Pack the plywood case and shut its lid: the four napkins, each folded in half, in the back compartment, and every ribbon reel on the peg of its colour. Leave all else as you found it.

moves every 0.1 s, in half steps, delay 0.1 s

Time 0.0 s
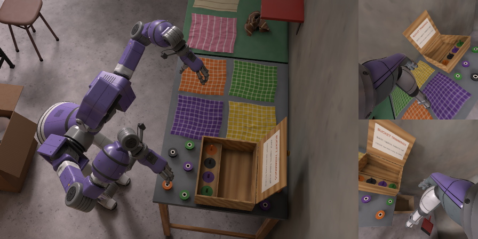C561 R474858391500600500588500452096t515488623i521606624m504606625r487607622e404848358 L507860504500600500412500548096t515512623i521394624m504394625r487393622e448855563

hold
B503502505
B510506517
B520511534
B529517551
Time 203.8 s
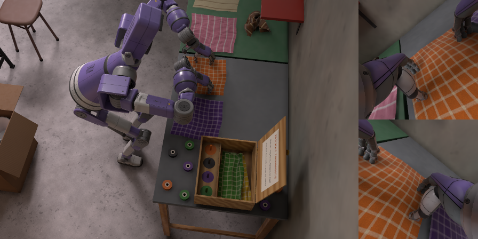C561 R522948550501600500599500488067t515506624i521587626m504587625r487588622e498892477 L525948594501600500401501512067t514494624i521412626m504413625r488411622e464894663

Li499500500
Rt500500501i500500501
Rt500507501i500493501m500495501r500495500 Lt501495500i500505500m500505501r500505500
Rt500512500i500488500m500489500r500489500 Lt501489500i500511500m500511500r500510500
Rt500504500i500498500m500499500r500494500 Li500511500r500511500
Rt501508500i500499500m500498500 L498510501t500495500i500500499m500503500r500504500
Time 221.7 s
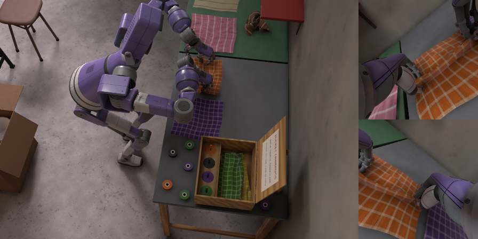C561 R526943549500600500599500488000t516542623i521556625m505555624r487552622e498890477 L528947593501600500401501512025t515475624i521436625m504433625r487432622e466895663

Lt500499500
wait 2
Lr500501500
L502506501t500494500i500505500m500504500r500505500
L506506500499500498500
L509506502i500505500m500504500r500506500
L511506501t500491499i500505500m500505500r500506500
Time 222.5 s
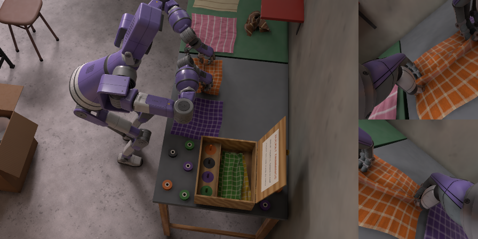C561 R526943549500600500599500488000t516542623i521556625m505555624r487552622e498890477 L529947593501600500401501512025t515476625i521436625m504435625r487436622e466895662

L513506501i500505500r500506500
L515504500t500489499i500505500m500505500r500506500
L513504501t501489499i500506500m500505500r500506500
L510504499t501491499i500505500m500505500r500506500
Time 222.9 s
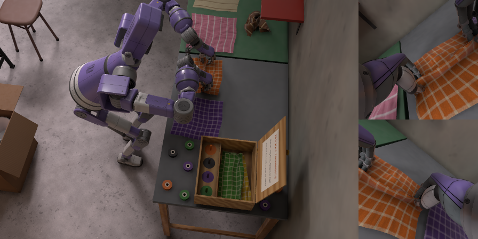C561 R526943549500600500599500488000t516542623i521556625m505555624r487552622e498890477 L530947593501600500401501512017t514473625i521442626m504440625r487443622e467895662

L508504500t501490499i500506500m500505500r500506500
L506504500t501490499i500506499m500505500r500506500
Lt501490499i500506499m500505500
Lt500489499i500505499m500505500
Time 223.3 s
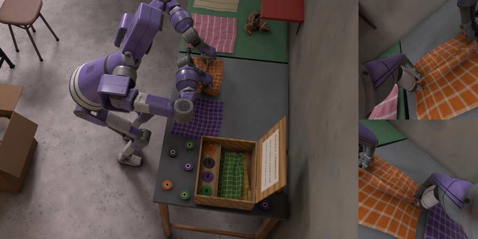C561 R526943549500600500599500488000t516542623i521556625m505555624r487552622e498890477 L532947593501600500401501512007t515469626i521448626m504446625r487450622e468895662

Lt500494499m500505500
Lt501490497m500501499
L504506501t501485496i500505498m500502499
Lt502481494i499508497m501502498
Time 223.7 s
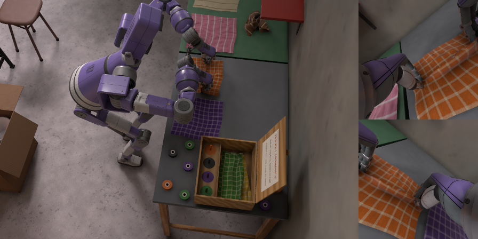C561 R526943549500600500599500488000t516542623i521556625m505555624r487552622e498890477 L532947593502600500401502512000t515466626i521451625m504452625r487452622e468895662

hold
hold
hold
hold
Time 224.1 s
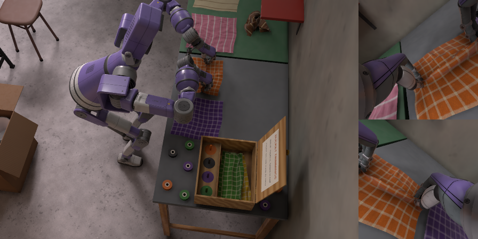C561 R526943549500600500599500488000t516542623i521556625m505555624r487552622e498890477 L532947593502600500401502512000t514465626i520452625m505452624r487452622e468896661

R500498500 L501500502
R500494500 L501496502
R502490499 L501488502
R502488499 L500482500
R500484500 L500476500
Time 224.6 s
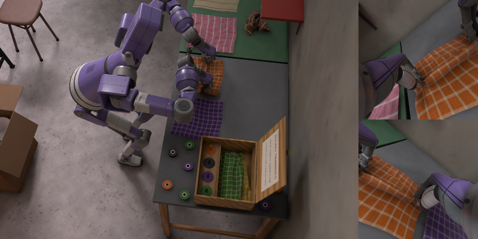C561 R526941549500600500599500488000t516542623i521556625m505555624r487552622e498889477 L532946593502600500401502512000t515464626i520451625m505452624r487452622e468895662

R500482500 L500472500
R500480500 L500468500501500502500
R500482500 L500468500
R500484500 L499474498
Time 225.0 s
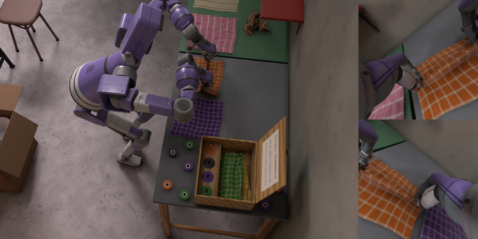C561 R526937549500600500599500488000t516542623i521556625m505555624r487552622e498887476 L532940593501600500401501512000t515464626i520451625m505452624r487452622e468894662

R500486500 L500480500
R500490500 L500484500
R500494500 L500488500
R500496500
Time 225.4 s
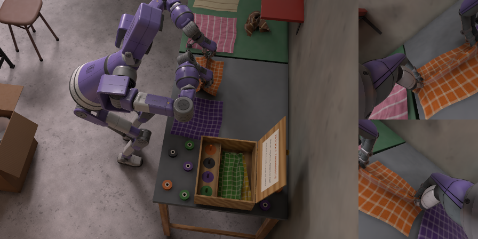C561 R526935549499600500599501488000t516542623i521556625m505555624r487552622e498886476 L532935593501600500401501512000t515464626i520451625m505452624r487452622e468893661

L500498500
hold
hold
R502490499 L500490500
R502480499 L500480500
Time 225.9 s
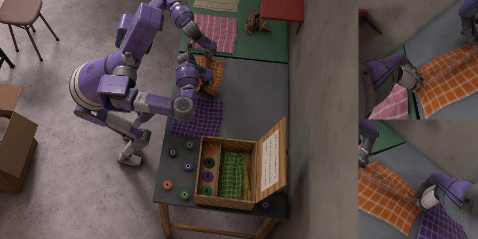C561 R526934549499600500599501488000t516542623i521556625m505555624r487552622e498886476 L532935593501600500401501512000t515464626i520451625m505452624r487452622e469892661

R500468500 L500468500
R500460500e499472502 L502458499
R502446499e498466499 L502446499501500502500
R502436499e496460501 L502436499
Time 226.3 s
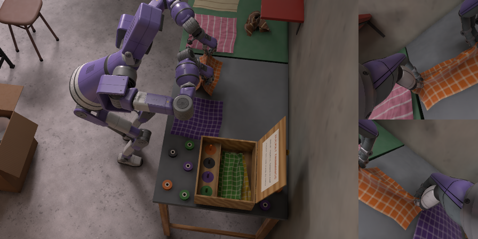C561 R526927549500600500599500488000t516542623i521556625m505555624r487552622e497882476 L532927593501600500401501512000t515464626i520451625m505452624r487452622e469891661

R502432499499500498500 L502430499
R502434499 L501432498
R503436495 L504434493
R506436486e482440488 L506434486e528474482
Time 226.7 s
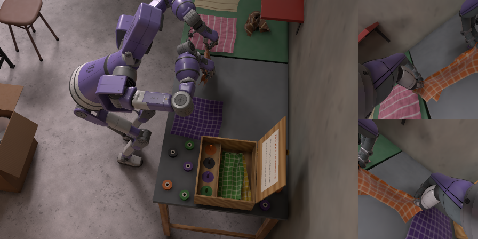C561 R527913549501600500599499488000t516542623i521556625m505555624r487552622e497874477 L533913593500600500401500512000t515464626i520451625m505452624r487452622e472887660

R511440474e478442475 L511440474
R516444462 L514446463
R520454453 L520454453
R523462448 L521462450
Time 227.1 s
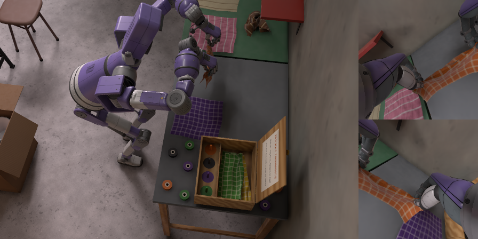C561 R529900543501600500599499488000t516542623i521556625m505555624r487552622e493865473 L535900587500600500401500512000t515464626i520451625m505452624r487452622e480882654

R523462448 L520464446
R522464446 L520464446
R522464446 L522464446
R522464446 L522464446
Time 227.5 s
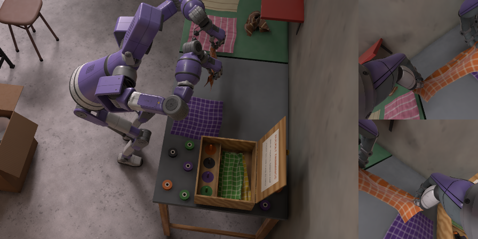C561 R534893532501600500599499488000t516542623i521556625m505555624r487552622e489863465 L540893575500600500401500512000t515464626i520451625m505452624r487452622e491878644

R522464446 L522464444
R522466444e479490471 L522466444
R521470442e479492471 L522472444
R520476440e479496471 L521476442
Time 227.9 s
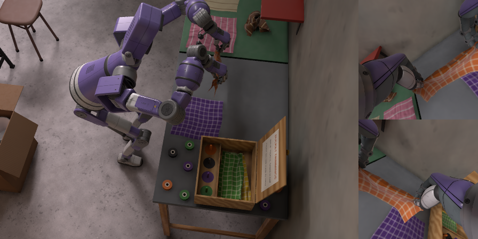C561 R539885520500600500599500488000t516542623i521556625m505555624r487552622e485862458 L544885564500600500401500512000t515464626i520451625m505452624r487452622e499873632

R520484440 L520482438
R521488436 L519488436
R521492434 L521494434
R519498434 L521498434e515484442
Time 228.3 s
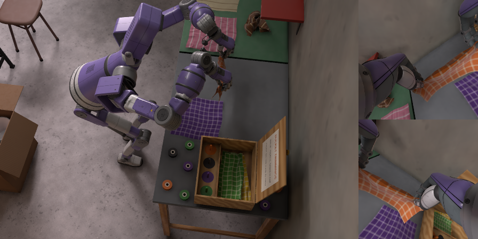C561 R543881507500600500599500488000t516542623i521556625m505555624r487552622e481862452 L549882551500600500401500512000t515464626i520451625m505452624r487452622e504869619

R519500434 L518498432e512484440
R518498432 L518498432e510486439
R518498432 L519500434
R519498434 L519498434
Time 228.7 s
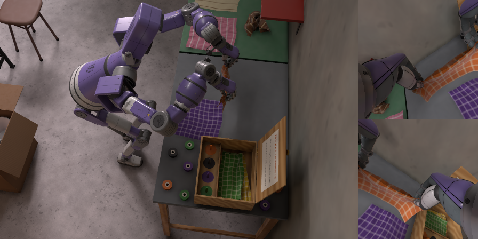C561 R547881493500600500599500488000t516542623i521556625m505555624r487552622e477865446 L553881536500600500401500512000t515464626i520451625m505452624r487452622e507866606

R519498436 L519498434
R519498434 L519498434
R517498441 L517498441
R516498448 L514498448
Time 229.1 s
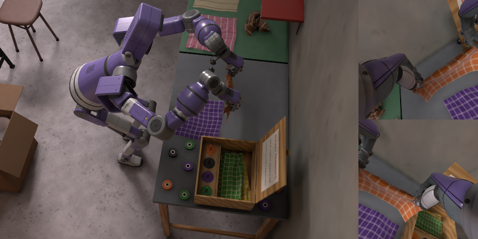C561 R552881479500600500599500488000t516542623i521556625m505555624r487552622e474867442 L557881523500600500401500512000t515464626i520451625m505452624r487452622e508864592

R513498459 L513500457
R509498466 L511500466
R507500473 L507500475
R505500480 L505498482
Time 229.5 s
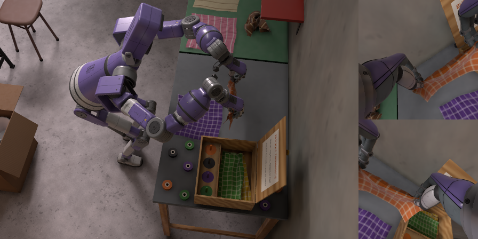C561 R554880470500600500599500488000t516542623i521556625m505555624r487552622e473868440 L560881514500600500401500512000t515464626i520451625m505452624r487452622e507863581

R504500491
L501500498
hold
hold
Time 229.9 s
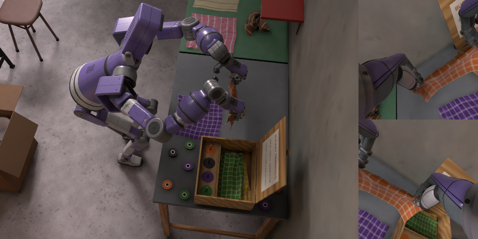C561 R555880469501600500599499488000t516542623i521556625m505555624r487552622e473869439 L560881512500600500401500512000t515464626i520451625m505452624r487452622e506862578

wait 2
B500497500
B500493500
B500488500
B500484500
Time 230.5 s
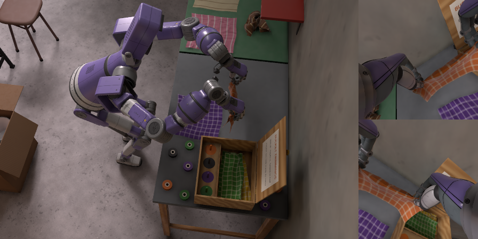C561 R555880468501600500599499488000t516542623i521556625m505555624r487552622e472869438 L560881512500600500401500512000t515464626i520451625m505452624r487452622e506862577

B500479500
B500476500
B500472500
B500470500
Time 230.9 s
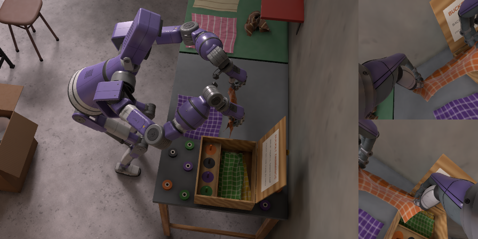C561 R554880459501600500599499488000t516542623i521556625m505555624r487552622e471869430 L559881503500600500401500512000t515464626i520451625m505452624r487452622e505862569

B500467500
B500465500
B500462500
B500461500
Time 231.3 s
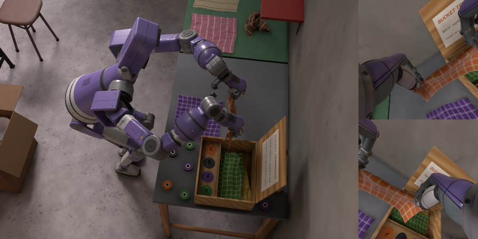C561 R552880446501600500599499488000t516542623i521556625m505555624r487552622e470869417 L557881490500600500401500512000t515464626i520451625m505452624r487452622e504862556

B500461500
B500461500
B500461500
B500462500
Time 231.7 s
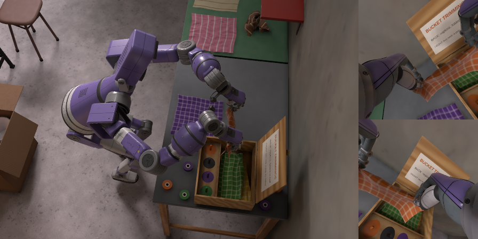C561 R550880429501600500599499488000t516542623i521556625m505555624r487552622e468869400 L555881473500600500401500512000t515464626i520451625m505452624r487452622e502862539

B500465500
B500467500
B500469500
B500472500
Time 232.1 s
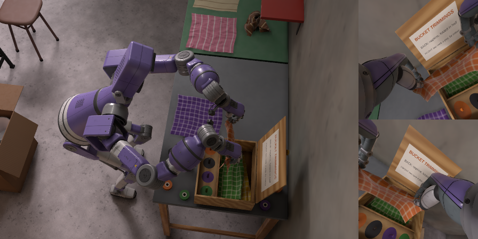C561 R548881414501600500599499488000t516542623i521556625m505555624r487552622e466869385 L554881458500600500401500512000t515464626i520451625m505452624r487452622e500862524

B500475500
B500478500
B500483500
B500488500
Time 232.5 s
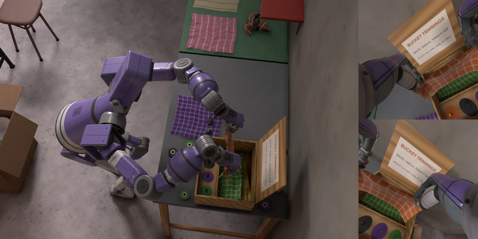C561 R547881403501600500599499488000t516542623i521556625m505555624r487552622e465869374 L552881447500600500401500512000t515464626i520451625m505452624r487452622e498862513

B500492500
B500496500
hold
hold
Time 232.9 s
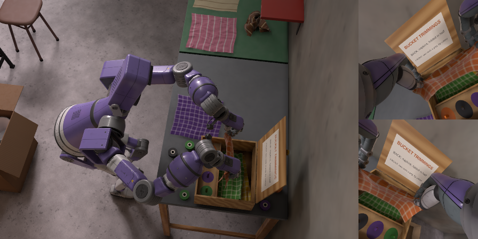C561 R546881399501600500599499488000t516542623i521556625m505555624r487552622e464869370 L552881443500600500401500512000t515464626i520451625m505452624r487452622e498862509

hold
hold
hold
hold
R502504499 L502504499
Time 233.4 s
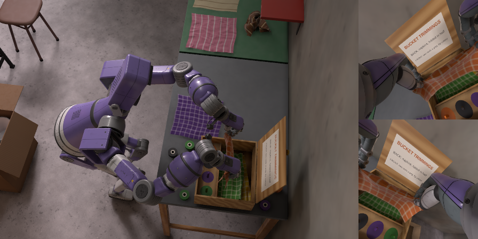C561 R546881399501600500599499488000t516542623i521556625m505555624r487552622e464869370 L552881443500600500401500512000t515464626i520451625m505452624r487452622e498862509

R502510499 L502510499
R504518499 L504518499
R506524498 L506524498
R508528498 L508530498
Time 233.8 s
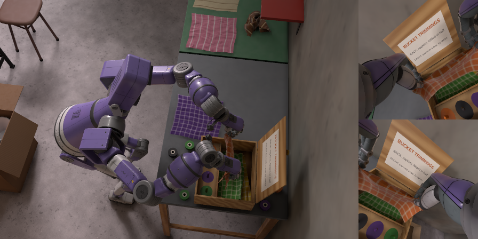C561 R547883399501600500599499488000t516542623i521556625m505555624r487552622e464870370 L552883443500600500401500512000t515464626i520451625m505452624r487452622e498864510

R508532498 L508532498
R508536498 L508534498
R508536498 L508534498
R509536495 L510536497
